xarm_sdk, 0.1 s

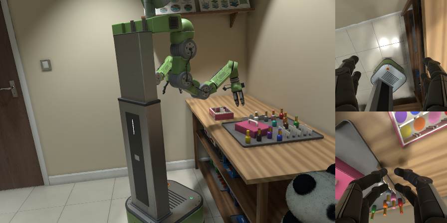R 508 -286 121, 11 -19 -98, 88 48 0, 12, tips 18 -14 147, 18 14 147, -18 14 146, -18 -14 147. L 474 342 146, 0 0 -100, 62 -79 0, 126, tips 18 74 147, 18 -74 147, -18 -74 147, -18 74 147. Base. Camera -961 -1215 581, 63 72 -27, 74 -67 -8
right.set_servo_cartesian([507.5, -286.0, 121.2, 179.8, 12.6, 118.5])
right.set_gripper_position(84)
right.move_thumb(18.5, -14.4, 146.7)
right.move_index(18.4, 14.1, 146.7)
right.move_middle(-18.4, 14.2, 146.4)
right.move_ring(-18.4, -14.1, 146.5)
left.set_servo_cartesian([473.6, 342.2, 146.5, 179.9, 0.0, 38.3])
left.set_gripper_position(850)
left.move_thumb(18.4, 74.0, 146.6)
left.move_index(18.4, -74.1, 146.5)
left.move_middle(-18.4, -74.1, 146.5)
left.move_ring(-18.4, 74.1, 146.5)
base.move(0.0, 0.0, 0.0)

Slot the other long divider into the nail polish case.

right.set_servo_cartesian([505.2, -308.7, 120.8, 179.9, 14.4, 127.5])
right.move_thumb(18.5, -13.6, 146.6)
right.move_index(18.4, 14.7, 146.7)
right.move_middle(-18.4, 14.8, 146.3)
right.move_ring(-18.4, -13.6, 146.5)
left.set_servo_cartesian([473.6, 342.1, 146.6, 180.0, -0.1, 38.3])
